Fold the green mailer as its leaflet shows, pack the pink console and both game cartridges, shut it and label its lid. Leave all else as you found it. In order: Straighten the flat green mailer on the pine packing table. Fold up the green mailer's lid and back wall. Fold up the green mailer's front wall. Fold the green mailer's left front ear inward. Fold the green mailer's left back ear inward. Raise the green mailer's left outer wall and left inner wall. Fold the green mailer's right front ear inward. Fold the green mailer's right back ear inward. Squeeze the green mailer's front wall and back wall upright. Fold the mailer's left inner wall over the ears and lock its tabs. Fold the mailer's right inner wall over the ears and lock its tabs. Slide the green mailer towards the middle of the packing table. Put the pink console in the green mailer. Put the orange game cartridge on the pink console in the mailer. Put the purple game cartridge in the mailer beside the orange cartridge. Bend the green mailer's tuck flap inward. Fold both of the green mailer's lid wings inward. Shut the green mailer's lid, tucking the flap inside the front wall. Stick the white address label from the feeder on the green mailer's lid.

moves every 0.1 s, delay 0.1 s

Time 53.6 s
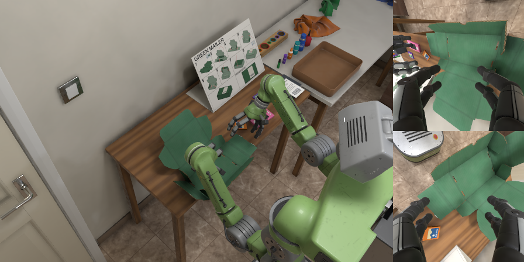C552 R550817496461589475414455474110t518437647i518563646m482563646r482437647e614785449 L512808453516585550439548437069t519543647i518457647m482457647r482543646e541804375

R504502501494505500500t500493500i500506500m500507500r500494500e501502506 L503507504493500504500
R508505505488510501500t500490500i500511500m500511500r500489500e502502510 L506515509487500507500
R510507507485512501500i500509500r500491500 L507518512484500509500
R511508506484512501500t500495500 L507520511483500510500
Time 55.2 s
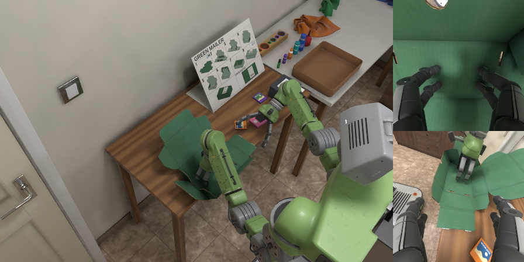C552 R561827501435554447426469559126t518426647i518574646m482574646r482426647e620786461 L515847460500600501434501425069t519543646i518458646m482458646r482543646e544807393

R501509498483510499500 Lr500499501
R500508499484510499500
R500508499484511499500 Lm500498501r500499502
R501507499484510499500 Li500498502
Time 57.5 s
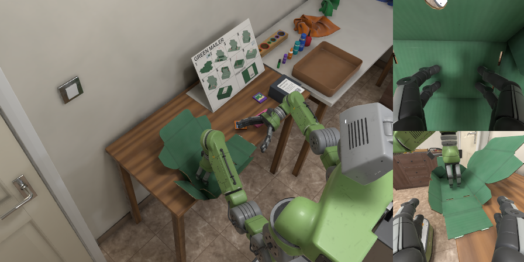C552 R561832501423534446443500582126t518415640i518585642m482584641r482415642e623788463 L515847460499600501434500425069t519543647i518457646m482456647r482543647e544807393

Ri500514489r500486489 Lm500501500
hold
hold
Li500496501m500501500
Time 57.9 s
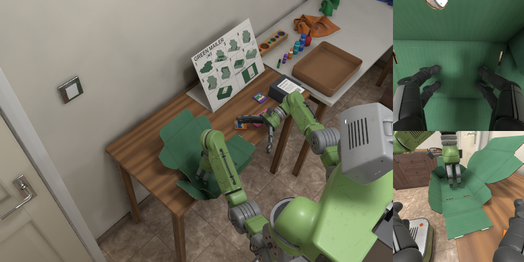C552 R561832501423534446443500582126t518399627i518602629m482602629r482398629e623788463 L515847460500600501434501425069t519543647i518458647m482456647r482543646e544807393

R497502499501500501500
R493507496504499503500e499512494 Le501504497
R490511493506499504500e499519490 Le501503497
R488512492507499505500e499521488 Le501503497
R488511492508498505500
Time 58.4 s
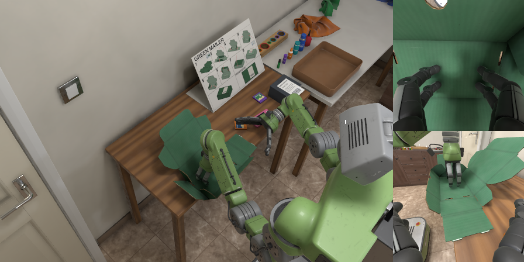C552 R559835499422534447442494581126t518399627i518602629m482602629r482398629e623792460 L515847460500600501434501425069t519543647i518458646m482457647r482543646e544807392

R488511492508498505500 Li500495502
R488508490508500506500
R488500484510505507500 Lr500500502
R487493486510509507500 Li500495501
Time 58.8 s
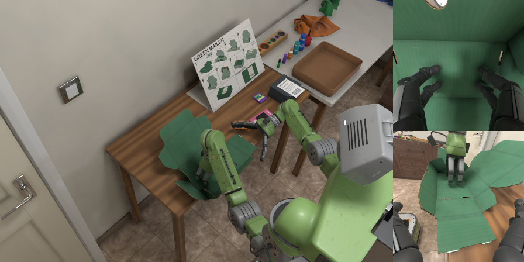C552 R554839496420533450442480579126t518399627i518602629m482602629r482398629e622798455 L515847460500600501434501425069t519543647i518458647m482457647r482543646e544807392

R485493502507510505500
R482496519504510503500
R481498526503511502500 Li500495501r500501501
R480498523502510501500
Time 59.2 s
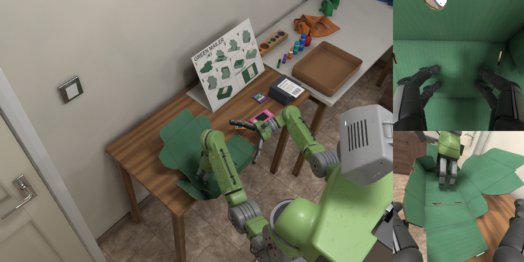C552 R547836496412532465455467583126t518399627i518602629m482602629r482398628e624802446 L515847460499600501434500425070t519543647i518457647m482457647r482542647e544807392

R475500515500507500500 Lr500501501
R473502506498504499500 Lr500501501
R478507497494503497500
R483509491491502496500
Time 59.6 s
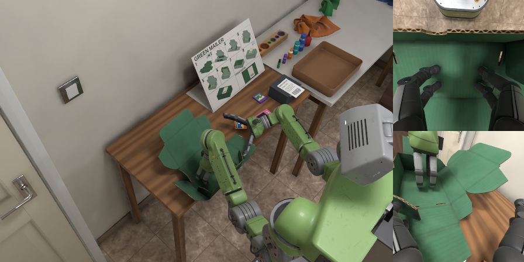C552 R538836503409532473463466586126t519399627i518602629m482602629r482398628e621802449 L515847460499600501434500425069t519543647i518457647m482457647r482543647e544807392

R485510489490501496500
R486510489490501496500 Li500494501
R489511488489500495500t500501500
R491511488489500495500
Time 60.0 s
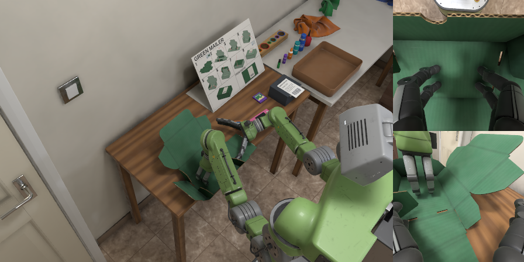C552 R531840499411533470462481591126t518399627i518602629m482602629r482398628e618802450 L515847460499600501434500425069t519543647i518457647m482457647r482543647e544807392

R492511488489501495500
R492510488490501496500t500499500
R493505488 Lr500502500
R496501494
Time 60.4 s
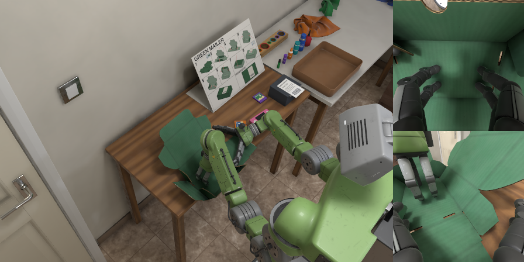C552 R528844494413534465462498592126t518400627i518602629m482602629r482398629e616802450 L515847460499600501434500425069t519543647i518457647m482457647r482543647e544807392

R503500509
R510500521 Li500493501
R515501527
R518501527r500498499 Lr500502501
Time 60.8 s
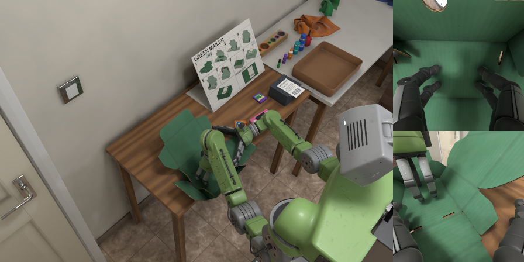C552 R529844496413534464462499592126t518399627i518602629m482602629r482399629e616802452 L515847460500600501434501425069t519543647i518457646m482457647r482543646e544807392

R518500526
R519500519500497499500r500501500
R519499502499491498500r500501501 Lr500502502
R520498487499486498500
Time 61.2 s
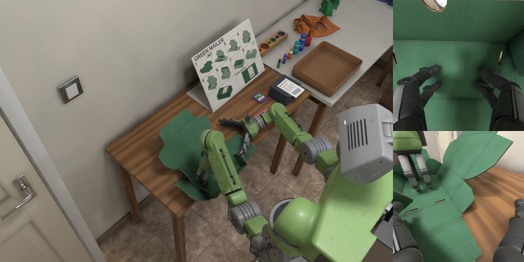C552 R537845506414534463460500592126t518399627i518602629m482602629r482397628e616799461 L515847460500600501434501425069t519543647i518457646m482457647r482543646e544807392

R520499479499484499500
R519499479498483499500
R519499479498483499500 Lm500501500
R515498482498484498500
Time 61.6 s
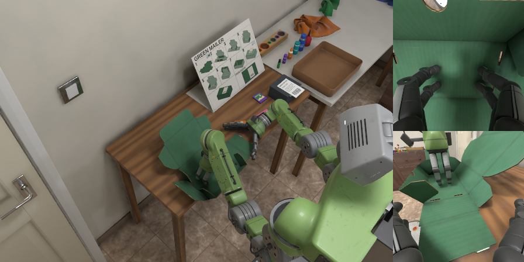C552 R546844499424534445442502581126t518399627i518602629m482602629r482397629e616796465 L515847460500600501434500425069t519543647i518457646m482457647r482543647e544807392

R505497489497487497500
R490495500496492496500
R473494511495498494500 Li500493501
R465492513494500492500
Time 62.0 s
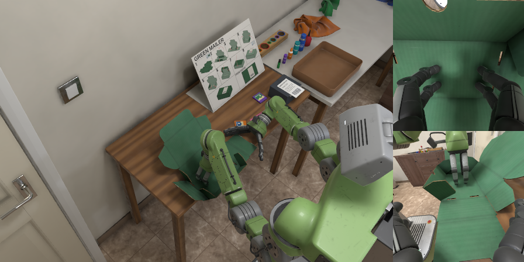C552 R549843495436534431429508570126t518399627i518602629m482602629r482397629e613791471 L515847460499600501434500425069t519543647i518457646m482457647r482543647e544807392

R470491501493498491500
R484492488494495492500
R504495481496496495500 Li500492501
R518497479498497497500e514519475 Le501504497
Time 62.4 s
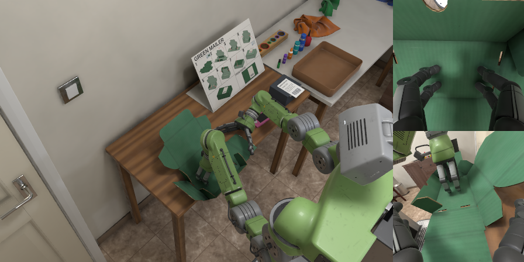C552 R538839495443534425428523565126t518399627i518602629m482602629r482397629e604787478 L515847460500600501434500425069t519543647i518457646m482457647r482543647e545807392

R525498478498498498500e518518473 Lm500499500
R524500476499498498500e515506476 Lm500499500e500507498
R516501473499497500500e512502476 Lm500499500
R506505470501496503500i500499501e508508475 Lm500499500r500503501
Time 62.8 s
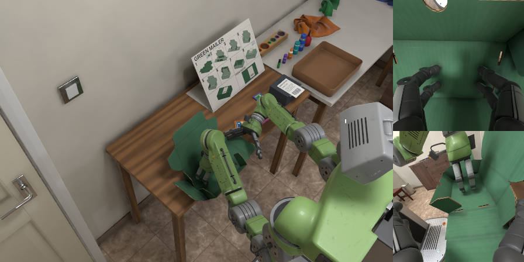C552 R547838486446535423427526563126t518399627i518603628m482602629r482397629e610791468 L515847460499600501434500425069t519543647i518457646m482457647r482543647e544806392

R493509471505495508500e503513477 Lm500501500
R484514474508494512500 Lm500501500
R479516480509493514500
R479514485508493513500 Li500492501
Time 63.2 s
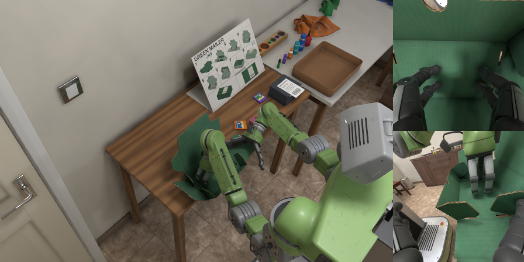C552 R546841475447535422421514560126t518399627i518604627m482602629r482397629e612797458 L515847460499600501434500425069t519543647i518457646m482457647r482543647e544807393

R483507490i500497502
R492502496501499502500i500499501
R507500505i500500499
R521500514500501500500i500501499
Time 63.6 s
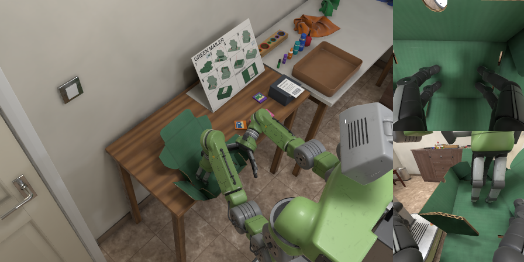C552 R540845470448534422417500555126t518399627i518601629m482602629r482397629e610801456 L515847460499600501434500425069t519543647i518457646m482457647r482543647e544807392

R529500521500505500500m500501499 Li500492501m500499500
R527501521500507500500 Lm500499500
R515501512
Lr500504501
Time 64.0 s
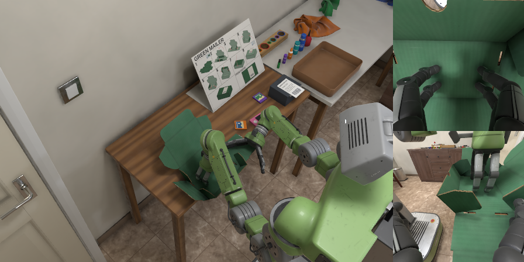C552 R550845477443534425420500560126t518399627i518601629m482602629r482397629e615800457 L515847460499600501434500425070t519543647i518457646m482457647r482543646e544807392

hold
Lm500501500
Lm500501500
Lm500501500
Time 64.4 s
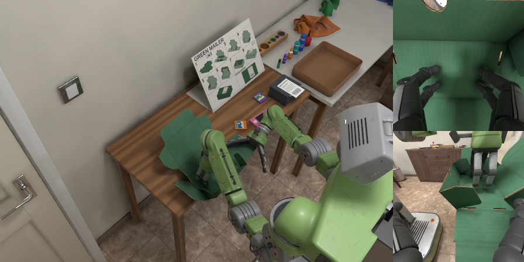C552 R552845478443534426421500561126t518399627i518601629m482602628r482397629e616799458 L515847460500600501434500425070t519543647i518457646m482457647r482543646e544807392

Lm500500501
Lm500500501
R496501507502501499500 Lm500499500
R488503523507503497500 L499511498m500499500
R481505536511504496500 L498511499r500504501
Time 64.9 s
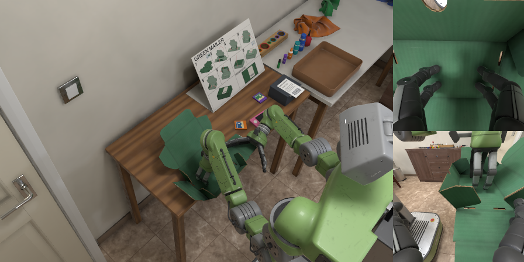C552 R551845479442535426421499561126t518399627i518601629m482602628r482397629e615800458 L515847460500600501434501425069t519543647i518457646m482457647r482543646e544807392

R478506538513505495500
R479506529514505493500
R483504509514503491500 Li500493502m500500499
R486502493514502489500 Lm500501500
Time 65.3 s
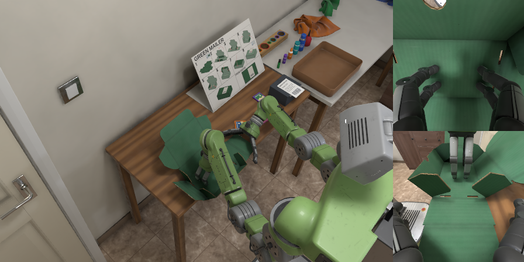C552 R543848494442551437424494565126t518399627i518601629m482603628r482397629e611799465 L515847461500600501434501425072t519543647i518455646m482457647r482545646e544807393

R488502486514502488500 Li500495502
R488501485512502490500e498508477 Lm500500501r500499501
R488501486e498507485 Li500496501
R489500488499500501500e498504494 L501512497i500497501r500498502
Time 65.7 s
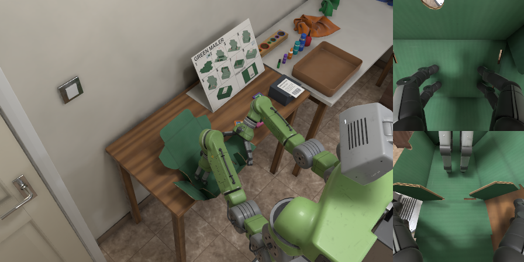C552 R538849490450571450425493566126t518399627i518601629m482603628r482397629e610802456 L514847461500600501433501425073t519543647i518454647m482457647r482546646e544807393

R492499492492499507500e499501503 Li500498501
R495498494487499510500e500500509 Lr500497502
R497496494484498511500i500501499e500499512 Li500499501r500496501
R498495494483498511500 Li500499501
